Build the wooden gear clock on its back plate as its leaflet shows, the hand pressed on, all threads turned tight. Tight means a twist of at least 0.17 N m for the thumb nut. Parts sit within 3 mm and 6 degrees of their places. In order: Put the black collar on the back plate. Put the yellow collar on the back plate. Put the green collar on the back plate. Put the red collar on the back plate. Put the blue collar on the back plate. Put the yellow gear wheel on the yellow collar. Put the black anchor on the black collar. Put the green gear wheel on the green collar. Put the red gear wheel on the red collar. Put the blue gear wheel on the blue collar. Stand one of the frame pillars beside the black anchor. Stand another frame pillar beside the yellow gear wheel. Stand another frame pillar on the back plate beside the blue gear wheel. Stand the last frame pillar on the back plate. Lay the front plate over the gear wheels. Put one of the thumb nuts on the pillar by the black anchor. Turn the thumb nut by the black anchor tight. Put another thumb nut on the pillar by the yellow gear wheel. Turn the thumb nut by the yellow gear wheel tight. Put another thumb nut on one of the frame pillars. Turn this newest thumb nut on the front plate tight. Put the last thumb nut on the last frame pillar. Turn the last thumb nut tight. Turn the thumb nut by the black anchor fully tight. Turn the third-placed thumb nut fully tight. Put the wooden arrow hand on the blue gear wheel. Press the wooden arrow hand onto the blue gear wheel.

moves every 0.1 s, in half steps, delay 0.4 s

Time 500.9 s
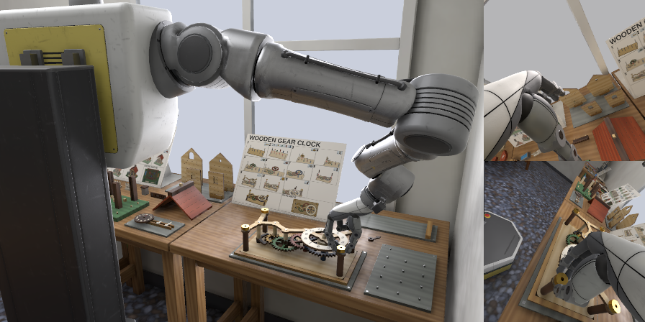C517 R562629467500600499429501571016t516535634i525568635m507567635r489546561e569525384 L427561592500600500467500406104t509510633i525388635m506387635r489387631e331493550

R496498500504568498500t501518494i499492498
R497498497502578499500t501520494m500493497e382640419
R497498499501592497500t501519494e352664440
R498498501500606496500t501519494
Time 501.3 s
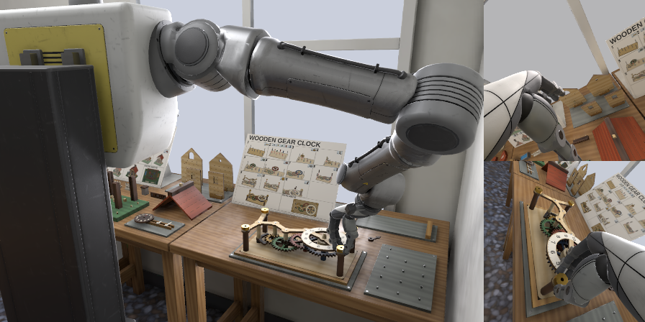C517 R561629467499600499471501596016t516534634i525566635m507566635r489546560e563529372 L427561593500600500467500406104t509510633i525388635m506387635r489387631e331493550

R498498501500614496500t501519494
R498498501499616498500t501519494
R498498501499616498500t501519494
R498498501499616498500t501519494e366614625
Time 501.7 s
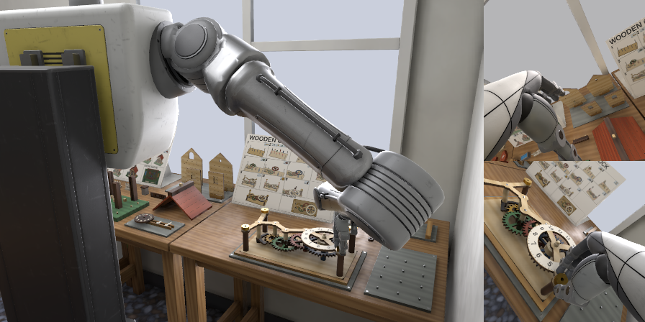C517 R561629467499600500542500591016t516534634i526567635m507567635r489546560e535560359 L427561592500600500467500406104t509510633i525388635m506387635r489387631e331493550

R498498501497616499500t501519494
R498498501497614499500t501519494e442562637
R498498501497616499500t501519493e491540625
R500498500497616499500t501519494e503528631
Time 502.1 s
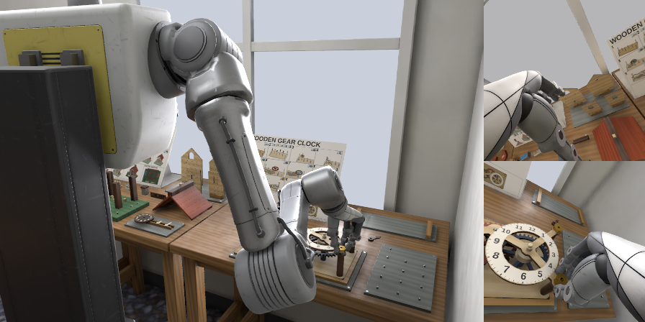C517 R561629467499600501591500542016t516534634i526567635m507567635r489546560e502589376 L427561593500600500467500406104t509510633i525388635m507387635r489387631e331493550

R500498500496616500500t501519494
R501496502496614502500t501519494e470516673
R503494501498616501500t501520493e443500708
R498498501498594501500t501520493e442484693
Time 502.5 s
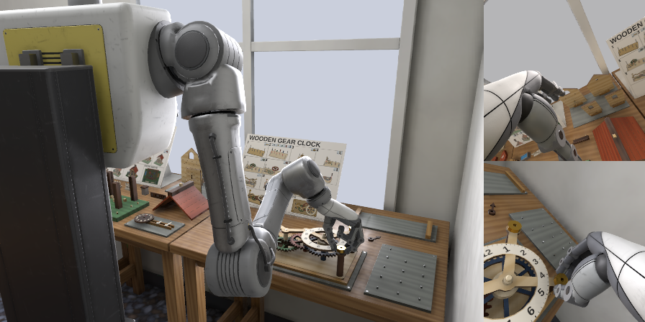C517 R561629467500600502589501454016t516534634i526566635m507567635r489546560e494599401 L427561593500600500467500406104t509510633i525388635m507387635r489387631e331493550

R493500499496552502500t501520493i499497499
Rt501518494i499495498m499490496
R496500495t500517494
Rt500517494
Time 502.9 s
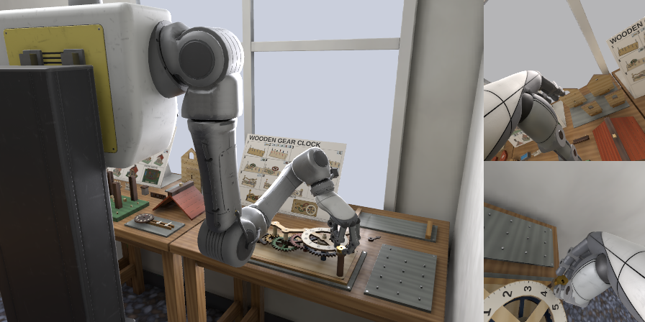C517 R562629468501600502538501407015t516535634i525565635m507569635r489546560e484600438 L427561593500600500467500406104t509510633i525388635m507387635r489387631e331493550

Rt500515495i499495499m500492497
Rt500506499i500498500m500497499
Rt500500499i500501500m500501500
Rt500499500
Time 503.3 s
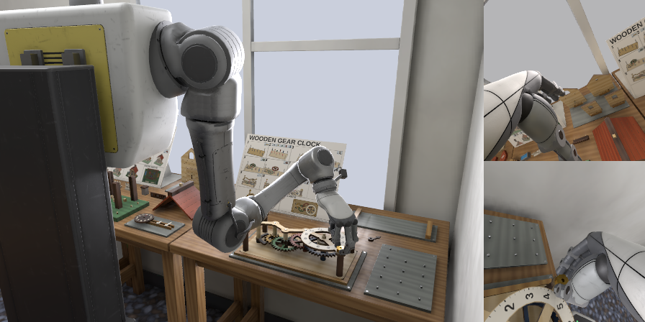C517 R561629468501600500536500407015t516535634i525565635m506568635r489546560e483599442 L427561593500600500467500406104t509510633i525388635m506387635r489387631e331493550

Ri500501500m500501500
Rt500499500i500501500m500501500
Rt500499500i500502500m500502500
Rt499497500i500504500m500503500
Ri499504500m500503500
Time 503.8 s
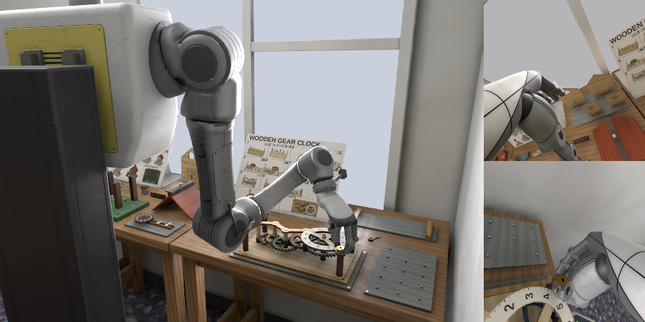C517 R561629468501600500536500407019t516533634i526567635m507570636r489546560e483599442 L427561593500600500467500406104t509510633i525388635m506387635r489387631e331493550

Ri500502500r500499501
Rt500498500i500501500r500498505
R501498497500488500500i500501500r500497507
R501498497500470500500r500498507e510508457
R501498497500438500500r500499506e524514397
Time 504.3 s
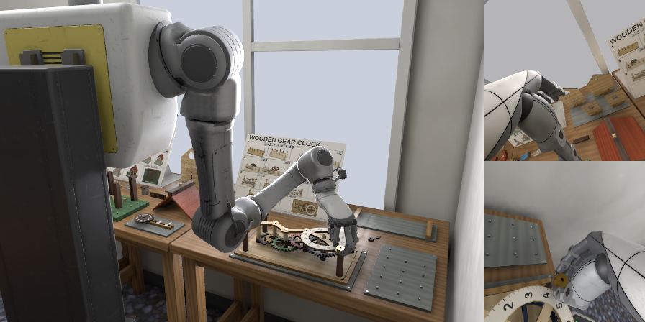C517 R561629468501600500536500407026t515530634i525572635m507573636r489546560e483599442 L426561593500600500467500406104t509510633i525388635m506387635r489387631e331493550

R500500496500406500500r500500504e523512356
R498500494501384502500
R500498494503380501500e544486324
R498498496502378499500t500499501r500500501e583462305
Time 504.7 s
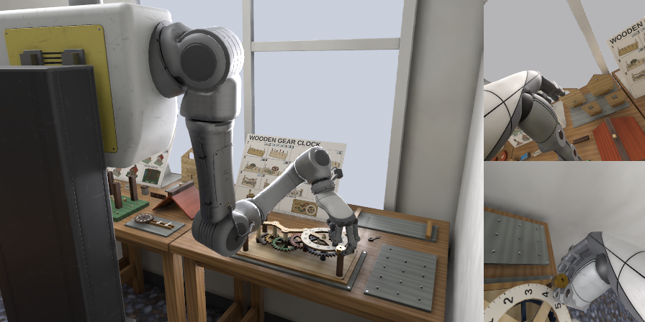C517 R561629468501600500562499421028t515529634i525572635m507574636r489543569e485601432 L426561593500600500467500406104t509510633i525388635m506387635r489387631e331493550

R498500496503378501500e597438310
R498502496502378504500
R500500496503378503500e606400354
R498498496503378501500
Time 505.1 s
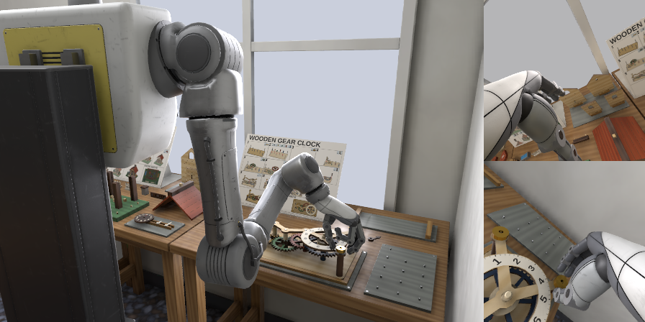C517 R561629467501600499599499483028t515529634i525573635m507574636r489543571e494598397 L426561593500600500467500406104t509510633i525388635m506387635r489387631e331493550

R499496498503378501500
R499496498503380503500e670328440
R501496497503384503500
R503496497503394503500e661324528
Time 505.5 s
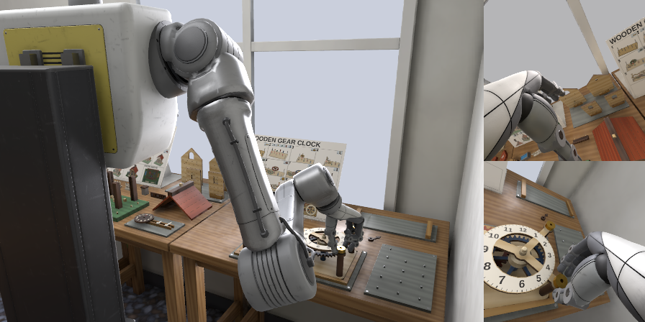C517 R561629467501600499577500563029t515528635i525573635m507574636r489543571e516579367 L427561593500600500467500406104t509510633i525388635m507387635r489387631e331493550

R504496498502406504500e633350559
R498496501502414504500e625352597
R502494499501426502500e611356616
R507494497500438500500i501501500e573404597
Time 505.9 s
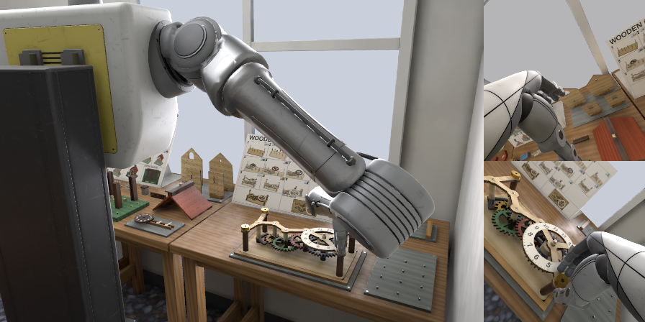C517 R561629467501600499507501600029t515528635i525573635m507574636r489543571e549545362 L427561593500600500467500406104t509510633i525388635m507387635r489387631e331493550

R506494498500444500500e529480555
R497494499501442502500
R496494500499426503500
R498494501499402503500
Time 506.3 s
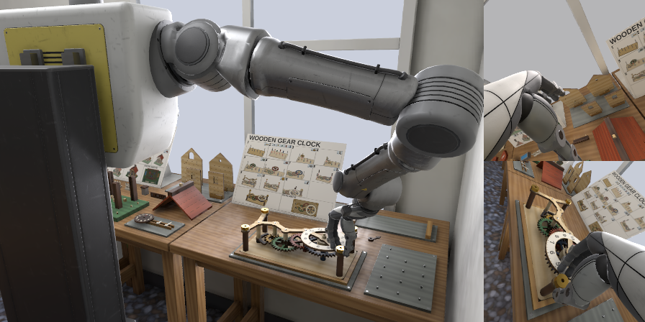C517 R562630467501600500456501590028t515528635i525573635m507573635r489543571e569520381 L427561593500600500467500406104t509510633i525388635m506387635r489387631e331493550

R498494505499386503500
R498496505498380501500
R498496505498378501500
R499496503498378501500
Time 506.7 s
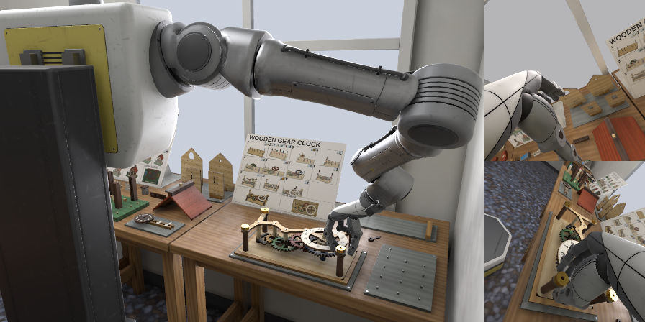C517 R562629467500600500417500556029t515528635i526573635m507573636r489543571e570527387 L427560592500600500467500406104t509510633i525388635m506387635r489387631e331493550

R498494501499378498500e509524589
R497496499499378498500
R498496501497408499500
R496496502497454499500
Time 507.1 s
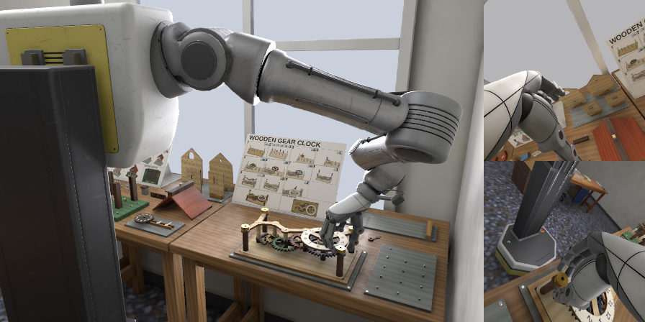C517 R562629467499600500403499475029t515528635i526573635m507573636r489543571e572537403 L427561593500600500467500406104t509510633i525388635m506387635r489387631e331493550

hold
hold
Rt500502500i500501501m500499500
Rt501505500i500497501m500496500
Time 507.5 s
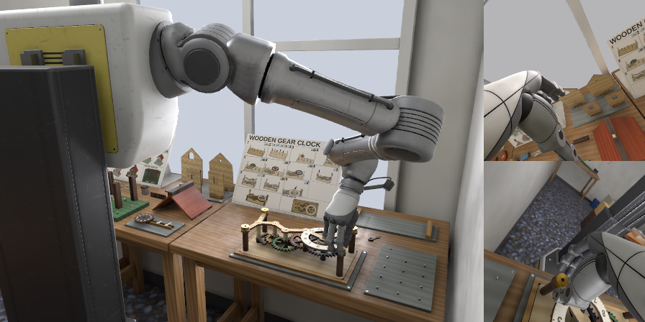C517 R561629468500600500436500423029t515528635i526573635m507573636r489543571e572539413 L427561593500600500467500406104t509510633i525388635m506387635r489387631e331493550

R498498501t501506500i499496500m500494500
Rt501506500i499493500m500494500
Rt501505500i500493500m500499500
Rt501505500i500499500m500500499
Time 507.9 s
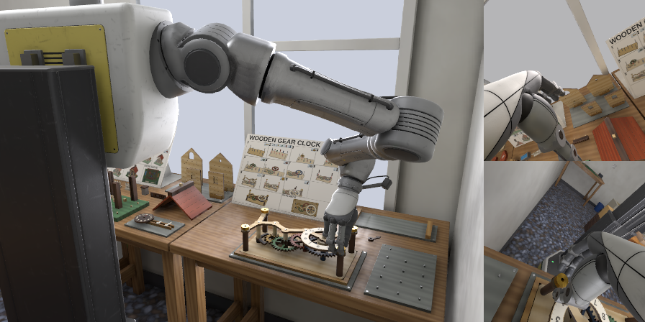C517 R561629468500600500436500423027t515530635i526574636m507572636r489543571e572539414 L427561593500600500467500406104t509510633i525388635m506387635r489387631e331493550

Rt500505498i500497498m500496498
Rt501511496i499494497m500492497r500500497
Rt501514495i498491497m500490497
R499498498500530500500t501514496r500500497e502492495
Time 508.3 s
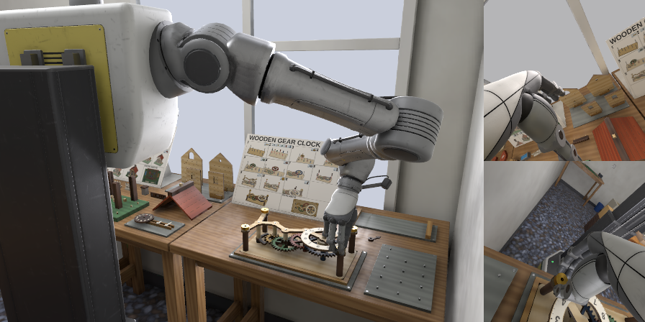C517 R561629468500600500436500423018t516535635i526569636m507570636r489543571e572539414 L427561593500600500467500406104t509510633i525388635m506387635r489387631e331493550

R498498496502576499500t501514496r500500497
R498498496502610499500t501514495r500500497
R498498496500622500500t501516495i499491498m499491497r500500497
R499498498501624502500t502519493i499490497m499490496r500501497
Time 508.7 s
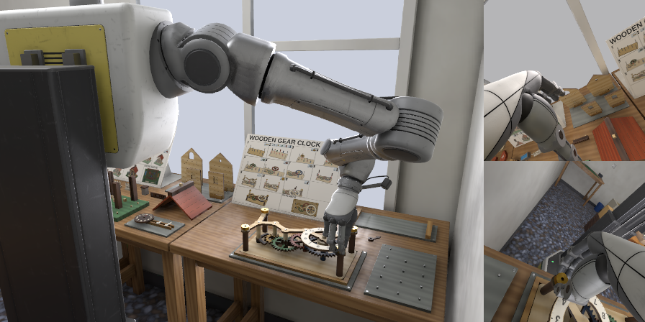C517 R561629468500600499431500427016t516536634i526568635m507568635r489543569e573538413 L427561593500600500467500406104t509510633i525388635m506387635r489387631e331493550

R497498499502624499500t502519493r500501497
R497498499502626499500t502520493r500501497e490450420
R497498499502626499500t502519493r500501497
R497498499502608499500t502520493e496440454
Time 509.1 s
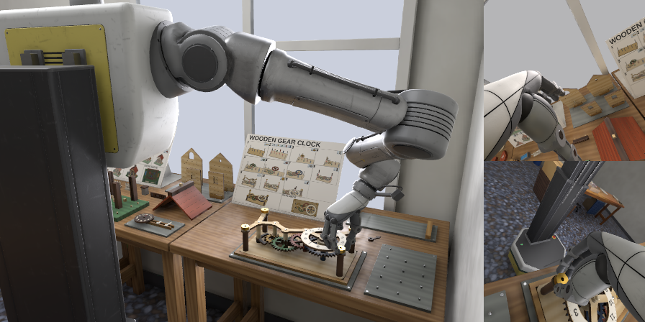C517 R561629467500600499400500499015t516536634i526567635m506567635r489544565e572533400 L427561592500600500467500406104t509510633i525388635m506387635r489387631e331493550

R497498499502580499500t502519493r500501498e503444481
R499500498502562499500t501519493r500502499e499466481
R496498500503554501500t501519493e477516451
R492498501504554500500t501519494i497490497e444578413
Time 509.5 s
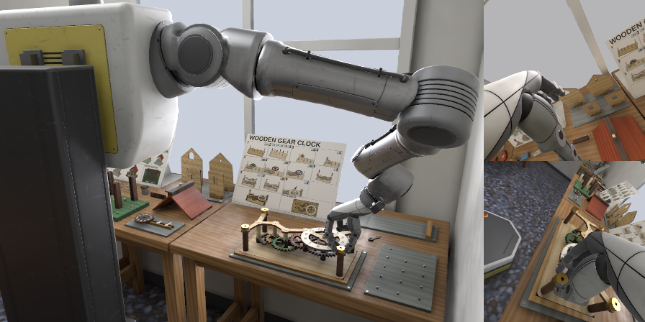C517 R561629467500600498438502578014t516536634i527567635m506567635r489545561e571522386 L427561592500600500467500406104t509510633i525388635m506387635r489387631e331493550

R494498500504568498500t501520493i497491497m501492497e400636386
R497498497501586497500t502521493i498493498m501493497e372660391
R497498497501600497500t502521493m501494498e361662421
R497498499500610496500t502521493m500492497
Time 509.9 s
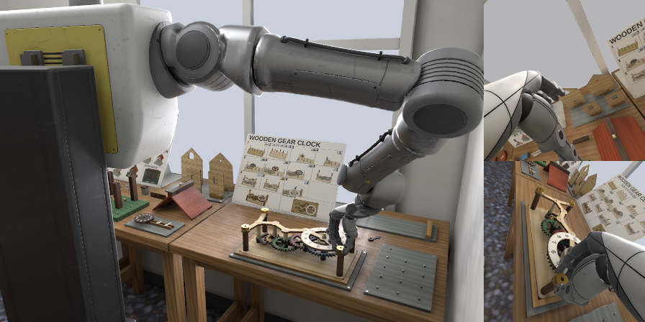C517 R561629467499600499473501596015t516534634i526566635m506565635r489547560e567523377 L427561593500600500467500406104t509510633i525388635m506387635r489387631e331493550

R498498501500618496500t501520493i498491497e322688500
R498498501501622497500t502520493
R498498501499624498500t501520493
R498498501499626498500t501520493e364634626
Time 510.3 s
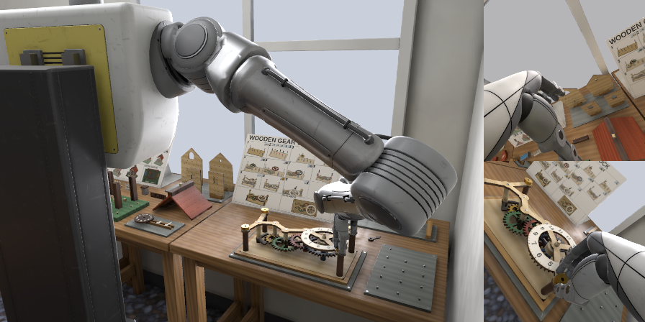C517 R561629467499600499532501595015t516535634i526567635m507567635r489547560e540555360 L427561592500600500467500406104t509510633i525388635m506387635r489387631e331493550

R500498500497626499500t501520493
R500498500497626499500t501520493
R498498501497626499500t501520493e436562674
R498498501496624500500t502520493
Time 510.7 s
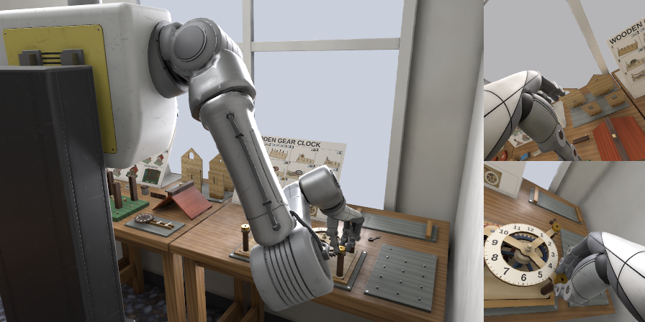C517 R561629467499600501593501537015t516535634i526567635m507567635r489547560e507587374 L427561593500600500467500406104t509510633i525388635m506387635r489387631e331493550

R500498500496624502500t502520493
R502496499498626501500t502521493e451502709
R499496498498606501500t502521493e442484704
R494498500496562502500t502521493i499493498m500493497
